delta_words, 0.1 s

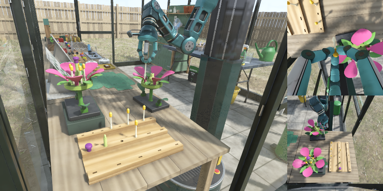R 21 196 859, -3 100 -1, 14 1 99, 6, tips 0 -10 151, 11 6 152, -10 6 152. Base. Camera 509, 2 41 91, 100 -4 0

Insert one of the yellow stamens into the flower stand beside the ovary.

R left 2 down 1 near 1 tipaway 0 open 4t500518489i476486482m525485481 B481500500
